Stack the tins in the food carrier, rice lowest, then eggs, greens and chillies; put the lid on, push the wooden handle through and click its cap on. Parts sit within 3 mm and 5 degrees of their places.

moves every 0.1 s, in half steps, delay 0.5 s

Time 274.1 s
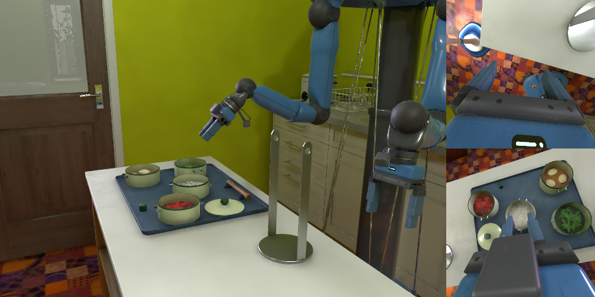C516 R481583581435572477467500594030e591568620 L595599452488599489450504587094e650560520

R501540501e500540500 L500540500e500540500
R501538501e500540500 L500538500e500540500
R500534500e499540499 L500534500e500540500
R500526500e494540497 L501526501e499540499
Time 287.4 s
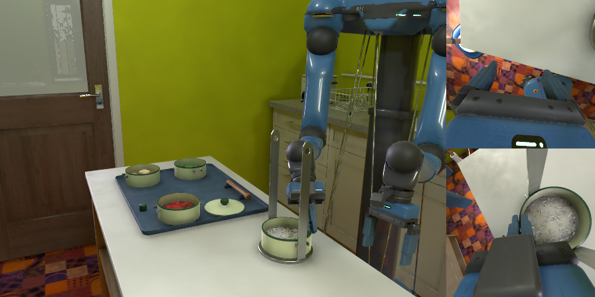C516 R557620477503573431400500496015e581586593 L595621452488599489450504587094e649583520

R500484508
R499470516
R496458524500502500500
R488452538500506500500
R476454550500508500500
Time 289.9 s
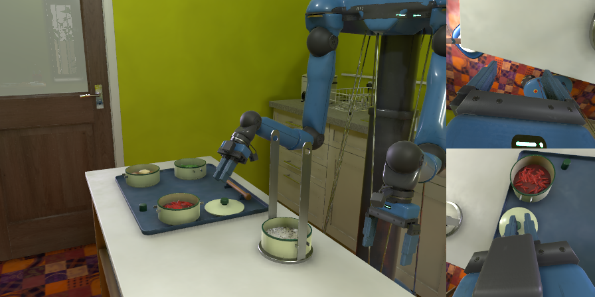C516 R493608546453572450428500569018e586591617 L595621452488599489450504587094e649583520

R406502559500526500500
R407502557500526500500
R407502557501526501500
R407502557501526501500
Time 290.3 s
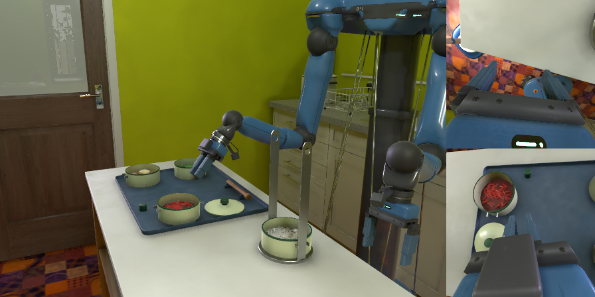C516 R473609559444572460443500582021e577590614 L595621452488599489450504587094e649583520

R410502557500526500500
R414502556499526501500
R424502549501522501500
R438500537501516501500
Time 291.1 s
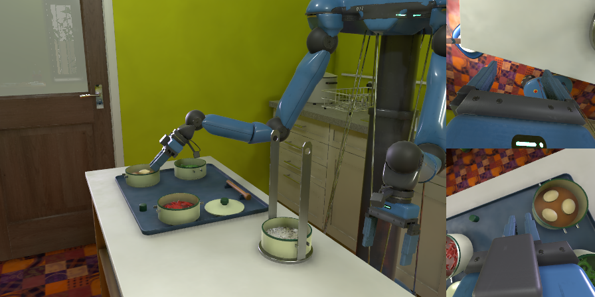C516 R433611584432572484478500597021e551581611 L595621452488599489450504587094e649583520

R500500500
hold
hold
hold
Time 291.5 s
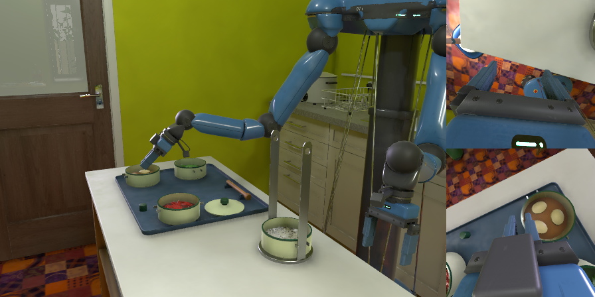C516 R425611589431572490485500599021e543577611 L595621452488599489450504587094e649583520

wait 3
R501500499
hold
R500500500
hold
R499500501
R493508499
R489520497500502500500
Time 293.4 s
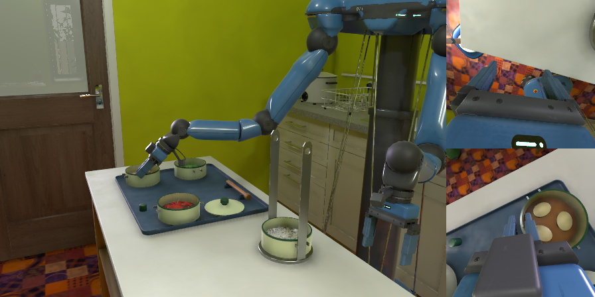C516 R420620588431572490486500599021e539574610 L595621452488599489450504587094e649583520

hold
R500498500
hold
hold
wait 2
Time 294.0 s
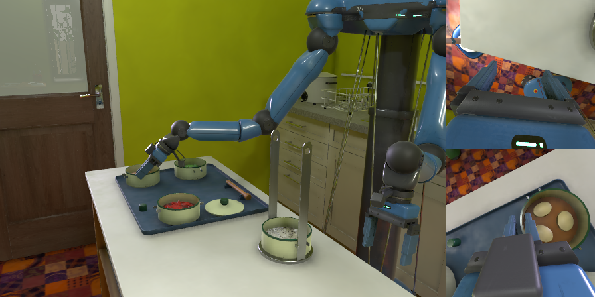C516 R420620588431572490486500599021e539574610 L595621452488599489450504587094e649583520

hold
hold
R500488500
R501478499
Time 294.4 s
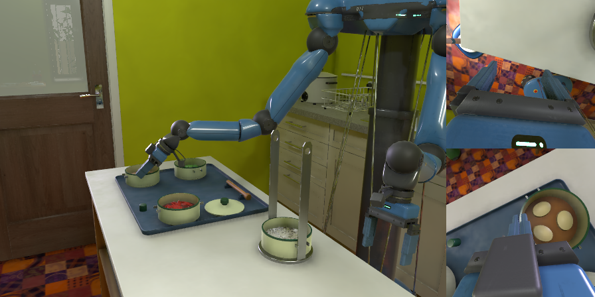C516 R420620588431572490486500599005e539574610 L595621452488599489450504587094e649583520

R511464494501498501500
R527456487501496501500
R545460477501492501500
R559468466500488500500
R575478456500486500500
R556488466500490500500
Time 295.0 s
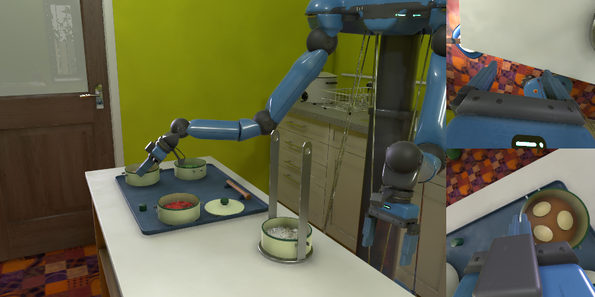C516 R420617588432572490486501599006e539574610 L595621452488599489450504587094e649583520

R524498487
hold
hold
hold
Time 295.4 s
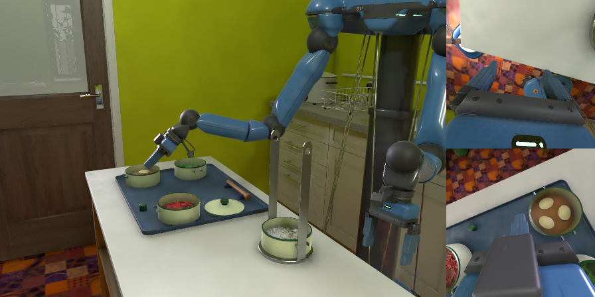C516 R431609582432572486479500598000e546579610 L595621452488599489450504587094e649583520

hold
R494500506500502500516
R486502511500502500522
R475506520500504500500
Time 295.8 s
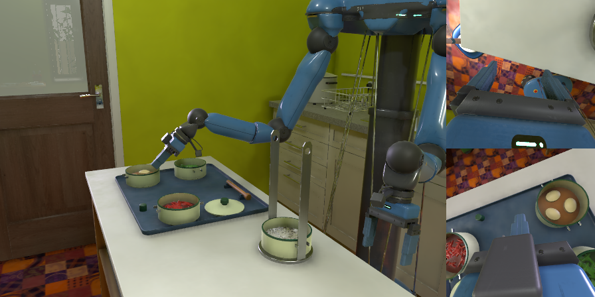C516 R437608579432572484476500597000e552582610 L595621452488599489450504587094e649583520

R466508529500504500500
R463510531500504500500
R466508529500506500500
R475506523
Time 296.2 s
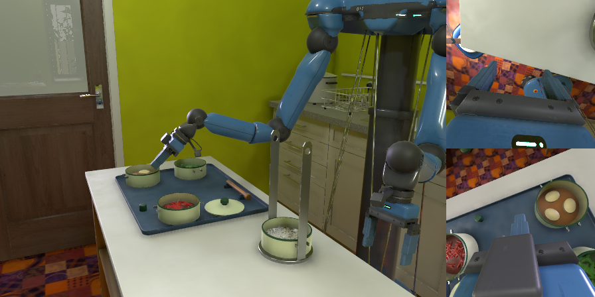C516 R436608579432572484477500597000e552581610 L595621452488599489450504587094e649583520

R483502514500502500500
R493500507500502500500
R497500503
hold
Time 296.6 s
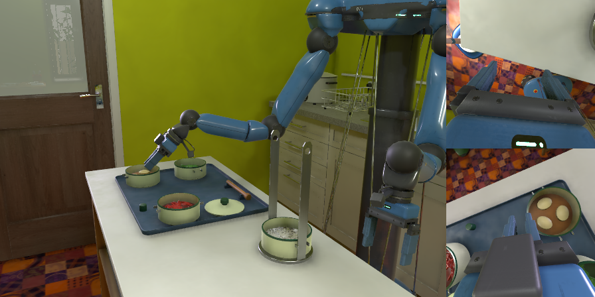C516 R428610585432572486480500598022e547579610 L595621452488599489450504587094e649583520

hold
R500498500
hold
hold
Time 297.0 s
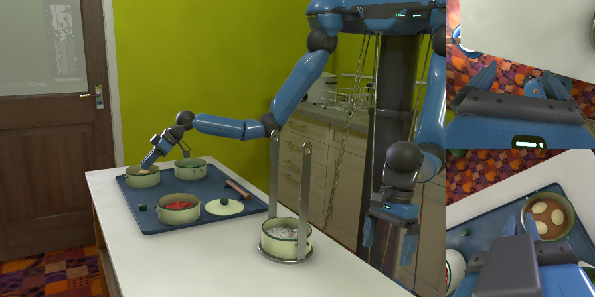C516 R425611588432572487482500598022e543577611 L595621452488599489450504587094e649583520

hold
hold
R500498503
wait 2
R500500500
hold
R499502499
R493510499
R489518497
R486530497
R484536496
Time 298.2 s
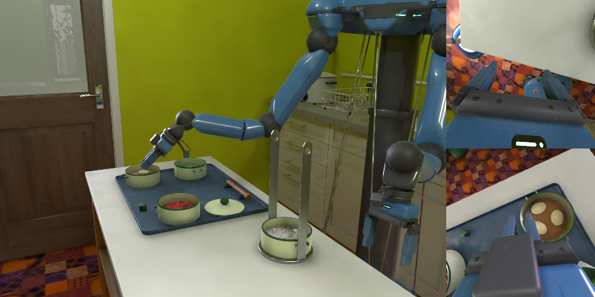C516 R425611588432572488482500598022e543577611 L595621452488599489450504587094e649583520

R489528497
R496518499
R500508500
hold
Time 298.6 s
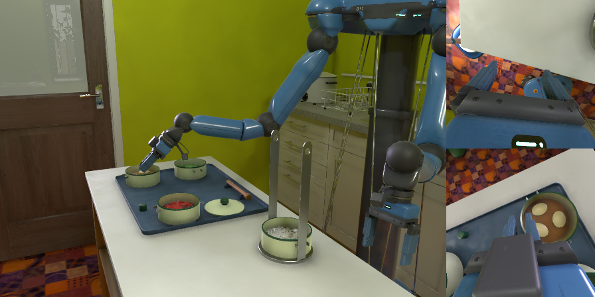C516 R423614588432572488482500598022e542576611 L595621452488599489450504587094e649583520

hold
R500500500500500500478
hold
hold
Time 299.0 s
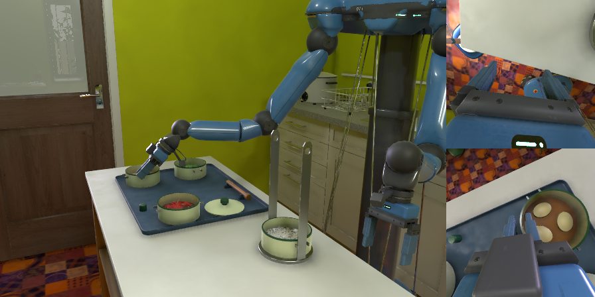C516 R421620587432572488482500598022e540574610 L595621452488599489450504587094e649583520

hold
R501498501
hold
hold
hold
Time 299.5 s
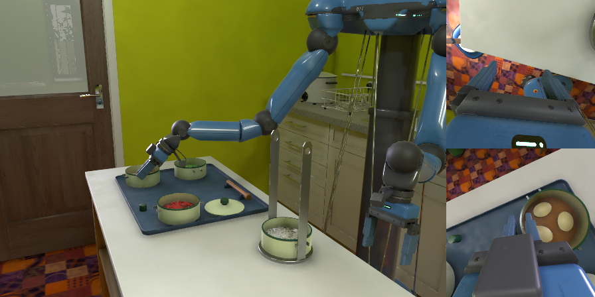C516 R421620587432572488482500598022e540574610 L595621452488599489450504587094e649583520

R500488500
R503476500
R513462496500496500500
R528454491501492501500
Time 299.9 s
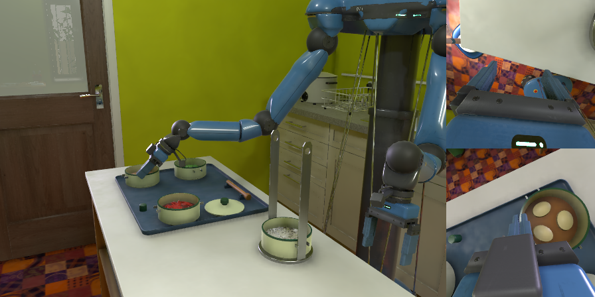C516 R421620587432572487482500598005e540574610 L595621452488599489450504587094e649583520

R547450484501486501500
R563452475501482501500
R580460467501478501500
R593468463501472501500
R600474461501470501500
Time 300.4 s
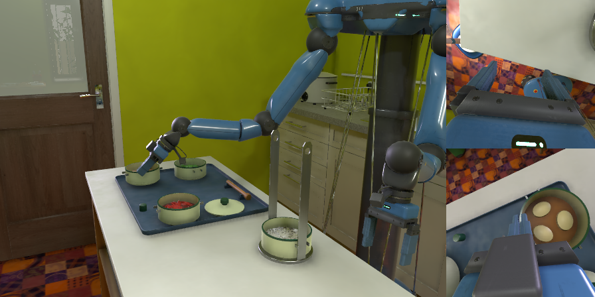C516 R422616587432572486481501598005e541575610 L595621452488599489450504587094e649583520

R600474461501470501500
R600474461500470500500
R603474461500470500500
R603476461501472501500
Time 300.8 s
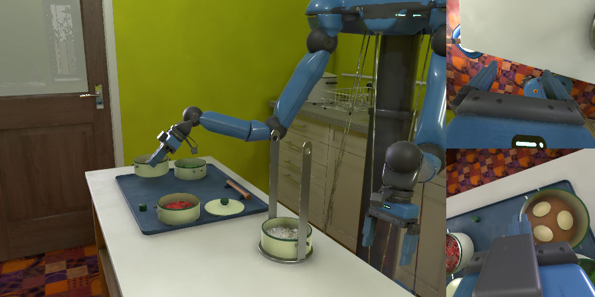C516 R435607582434572478469501595005e551581612 L595621452488599489450504587094e649583520

R603476461501470501500
R603474461501470501500
R603474461500470500500
R603476461500470500500
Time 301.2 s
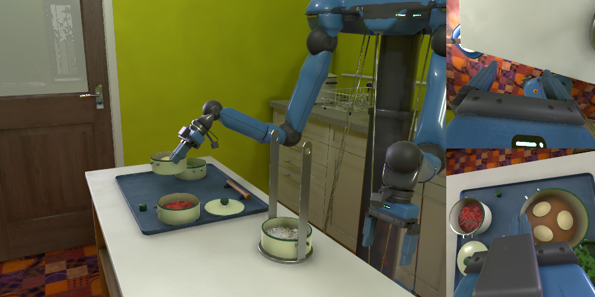C516 R457601574441572464449501586005e565587614 L595621452488599489450504587094e649583520

R602478460500470503500
R602482457500472503500
R601486454500472500500
R601490451500472500500
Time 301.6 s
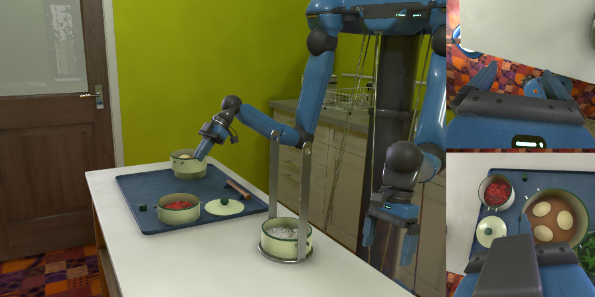C516 R480596565450572453432500573005e577590616 L595621452488599489450504587094e649583520

R601494448499472501500
R600496447499474501500
R600496447501474501500
R600496447501474501500
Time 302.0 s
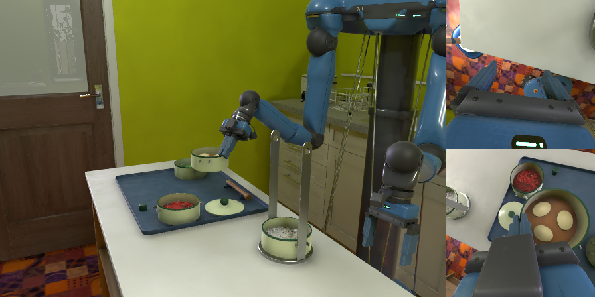C516 R502592557461572443418500557005e587591619 L595621452488599489450504587094e649583520

R599498448499474501500
R599498448499474501500
R599496448500474500500
R592488447500476500500
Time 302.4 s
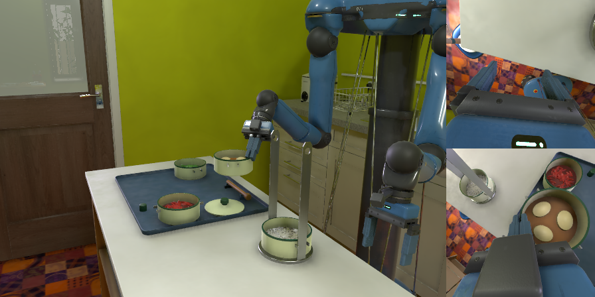C516 R524591546473572436408501540005e595591623 L595621452488599489450504587094e649583520

R583476447499480501500
R570460449499486501500
R558444447499490501500
R542428446499496501500
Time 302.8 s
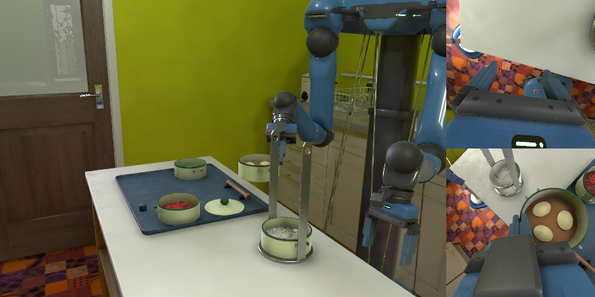C516 R545591534485572432402500522005e596591627 L595621452488599489450504587094e649583520

R534416446
R528410446499502501500
R525412446499504501500
R518418442
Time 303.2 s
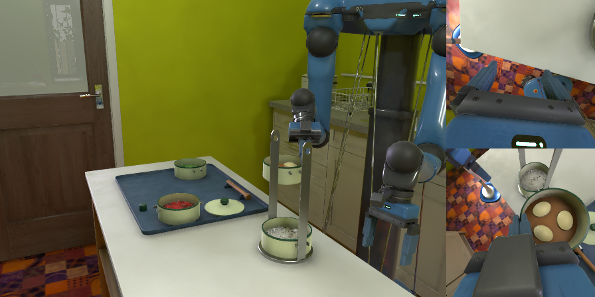C516 R563587523495572431400501508005e592591623 L595621452488599489450504587094e649583520

R509426439499496501500
R497436432499490501500
R484450428500486503500
R475464434500484503500
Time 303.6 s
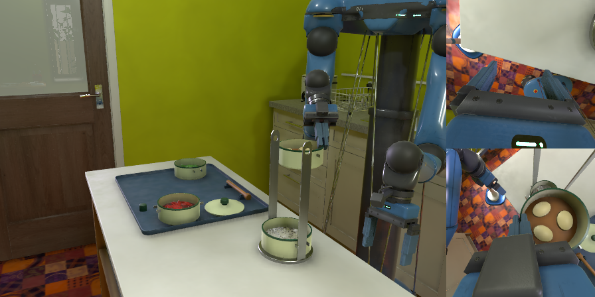C516 R571570511495572431400501508005e586589601 L595621452488599489450504587094e649583520

R476476445499486501500
R481484462499490501500
R487490479497494503500
R494494492
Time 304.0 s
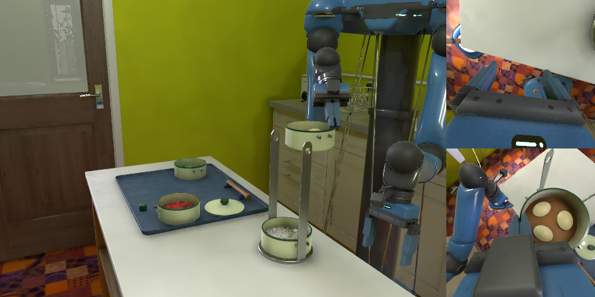C516 R573554497497572431400501505005e583580578 L595621452488599489450504587094e649583520

R499496499499498501500
hold
R500498500500500503500
hold
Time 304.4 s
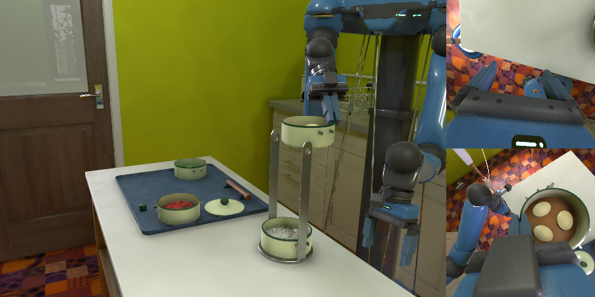C516 R568549485505572431400502495005e577573568 L595621452488599489450504587094e649583520

hold
hold
R490496499
R477498492500502503500
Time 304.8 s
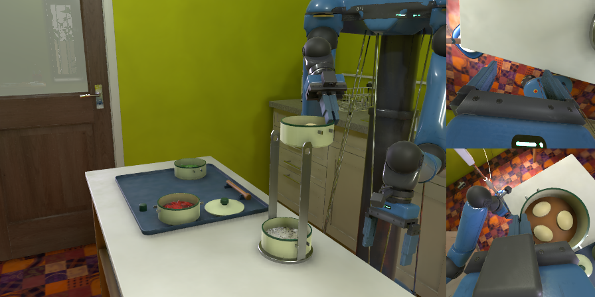C516 R568548483506572431400501493005e576572567 L595621452488599489450504587094e649583520

R463500483
R456504479500504503500
R462510482
R474520489
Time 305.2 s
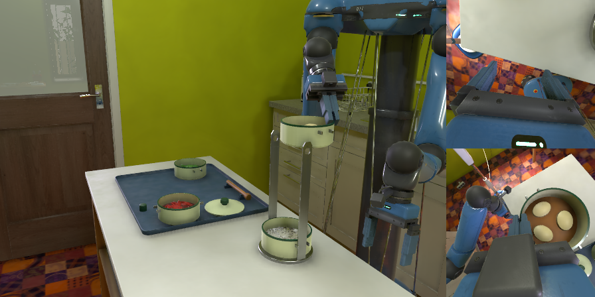C516 R568548483505572431400501493005e576572567 L595621452488599489450504587094e649583520

R489534497
R496552501
R500572503
R501586501
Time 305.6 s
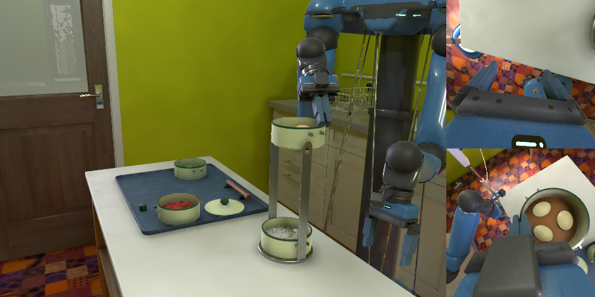C516 R560549479504572431400500495005e573570566 L595621452488599489450504587094e649583520

R501594501
R500596503
R500598503
R500596503
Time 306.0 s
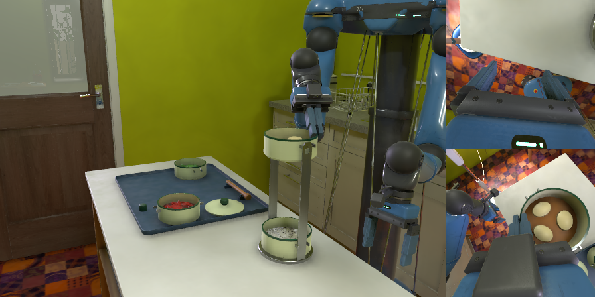C516 R557557478503572431400500495005e573573570 L595621452488599489450504587094e649583520

R500592503
R500586503
R500566503
R501546501
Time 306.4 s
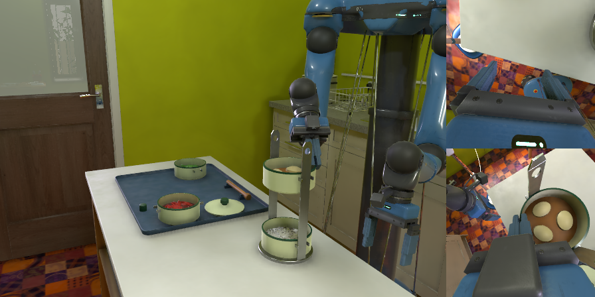C516 R557578477503572431400500495005e577581581 L595621452488599489450504587094e649583520

R500524500
R501510501
R500502503
hold
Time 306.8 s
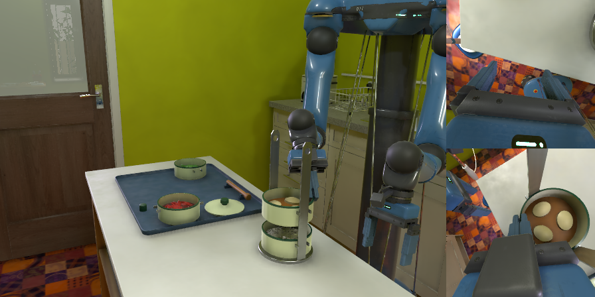C516 R557599478503572431400500495005e580585589 L595621452488599489450504587094e649583520

hold
hold
R500500500500500500513
hold
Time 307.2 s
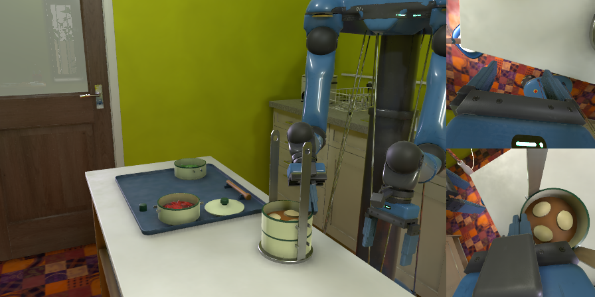C516 R557607478503572431400500495005e581585591 L595621452488599489450504587094e649583520

hold
hold
hold
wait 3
R500492503
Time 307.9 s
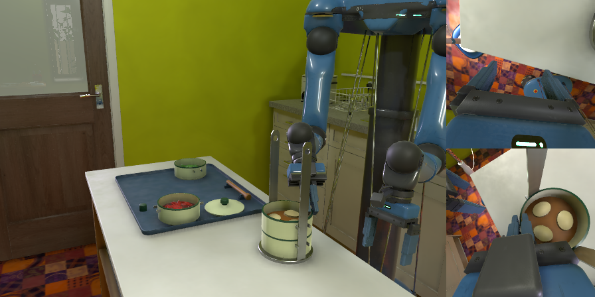C516 R557607478503572431400500495016e581585591 L595621452488599489450504587094e649583520

R500482508
R499468518
R496458527
R490454541500502500500
R483456557
R472470574501502499500
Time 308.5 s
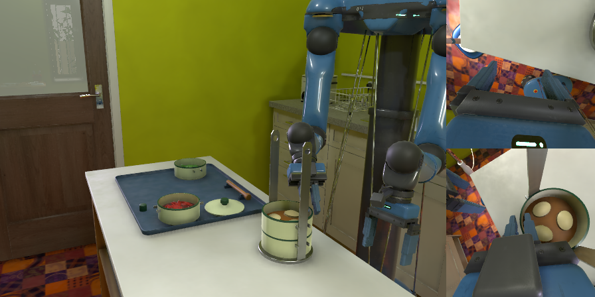C516 R557606478503572431400500495018e581586591 L595621452488599489450504587094e649583520

R462486584501504499500
R455502591500506500500
R450512594500506500500
R446514595500506500500
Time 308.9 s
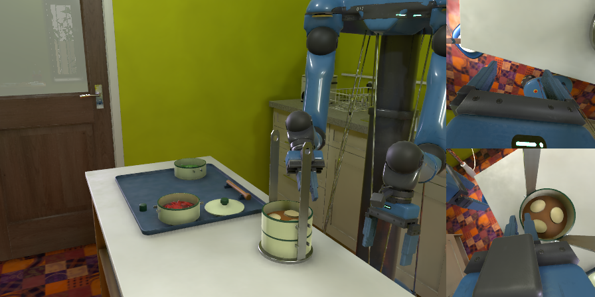C516 R556598484502572430400500496018e581586594 L595621452488599489450504587094e649583520

R446514595501506501500
R447516594501506501500
R447516594500508500500
R447516597500508500500
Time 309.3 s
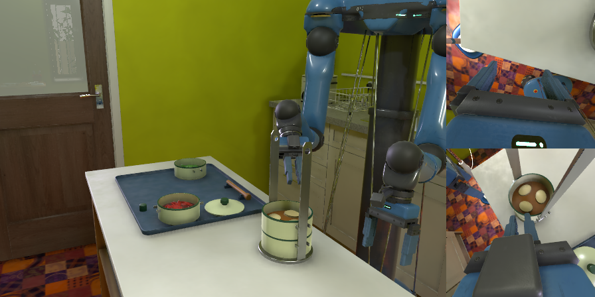C516 R548594502501572431400500499018e582589604 L595621452488599489450504587094e649583520

R447516597500506500503
R447516594500506500500
R446516595501506501500
R446516595503508500500
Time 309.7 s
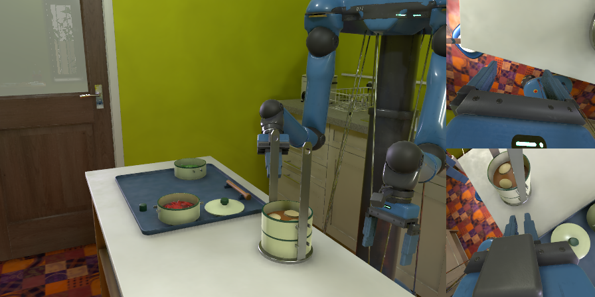C516 R536597523497572431400500503018e586591615 L595621452488599489450504587094e649583520

R446516595501508499500
R446516595500506500500
R446516595500506500500
R446514595501508501500
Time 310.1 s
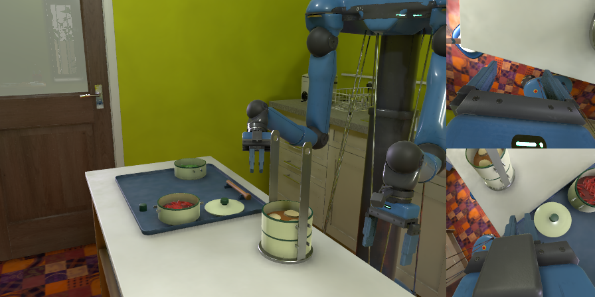C516 R524600543494571430400500508018e591591621 L595621452488599489450504587094e649583520

R446514595501508501500
R446516595501506499500
R446516595501506499500
R446516598501506501500
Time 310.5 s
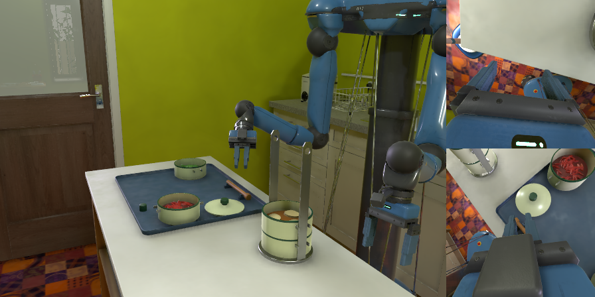C516 R513603564491572431401500513021e591591620 L595621452488599489450504587094e649583520

R446516598501508501500
R446514595501508499500
R447514591501506499500
R455512580500506500500
